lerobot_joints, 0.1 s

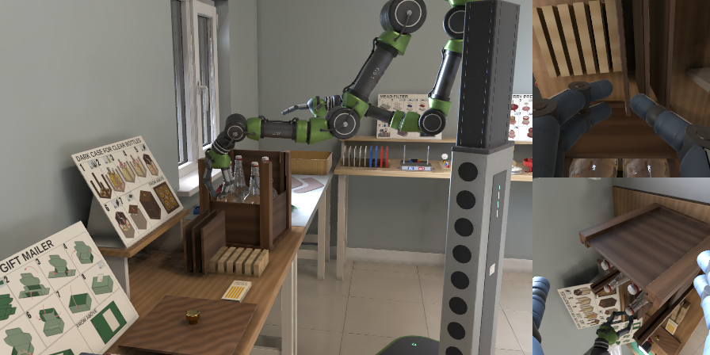R joints -22 6 101 54 -28 138, 616 92 1179, 49 59 -64, -54 -36 -76, 126, tips 0 -75 145, 12 74 146, -12 74 146. L joints 45 23 71 19 -58 149, 525 618 1005, 0 1 -100, 95 32 0, 16, tips 0 17 145, 12 -16 146, -12 -16 147. Torso joints 829. Base. Camera -715 1706 1414, 67 -71 -21, -73 -68 -1
{"right_j1.pos": -21.6, "right_j2.pos": 5.9, "right_j3.pos": 101.4, "right_j4.pos": 53.9, "right_j5.pos": -27.6, "right_j6.pos": 137.6, "right_grip.pos": 100, "right_thumb_x.pos": 0.0, "right_thumb_y.pos": -74.9, "right_thumb_z.pos": 145.2, "right_index_x.pos": 11.5, "right_index_y.pos": 73.9, "right_index_z.pos": 146.5, "right_middle_x.pos": -11.5, "right_middle_y.pos": 73.9, "right_middle_z.pos": 146.5, "left_j1.pos": 44.5, "left_j2.pos": 23.2, "left_j3.pos": 71.2, "left_j4.pos": 18.6, "left_j5.pos": -58.0, "left_j6.pos": 149.4, "left_grip.pos": 12, "left_thumb_x.pos": 0.0, "left_thumb_y.pos": 16.9, "left_thumb_z.pos": 145.4, "left_index_x.pos": 11.5, "left_index_y.pos": -15.9, "left_index_z.pos": 146.3, "left_middle_x.pos": -11.5, "left_middle_y.pos": -15.7, "left_middle_z.pos": 146.9, "t1.pos": 829.5, "forward.pos": 0.0, "left.pos": 0.0, "turn_left.pos": 0.0}

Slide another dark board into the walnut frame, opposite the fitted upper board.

{"right_j1.pos": -21.6, "right_j2.pos": 5.9, "right_j3.pos": 101.4, "right_j4.pos": 54.0, "right_j5.pos": -27.6, "right_j6.pos": 137.5, "right_grip.pos": 100, "right_thumb_x.pos": 0.0, "right_thumb_y.pos": -74.9, "right_thumb_z.pos": 145.0, "right_index_x.pos": 11.5, "right_index_y.pos": 74.1, "right_index_z.pos": 146.2, "right_middle_x.pos": -11.5, "right_middle_y.pos": 74.1, "right_middle_z.pos": 146.2, "left_j1.pos": 47.0, "left_j2.pos": 26.2, "left_j3.pos": 60.8, "left_j4.pos": 15.4, "left_j5.pos": -49.7, "left_j6.pos": 155.6, "left_grip.pos": 13, "left_thumb_x.pos": 0.0, "left_thumb_y.pos": 16.6, "left_thumb_z.pos": 145.5, "left_index_x.pos": 11.5, "left_index_y.pos": -16.3, "left_index_z.pos": 147.1, "left_middle_x.pos": -11.5, "left_middle_y.pos": -15.8, "left_middle_z.pos": 146.9, "t1.pos": 829.5, "forward.pos": 0.0, "left.pos": 0.0, "turn_left.pos": 0.0}
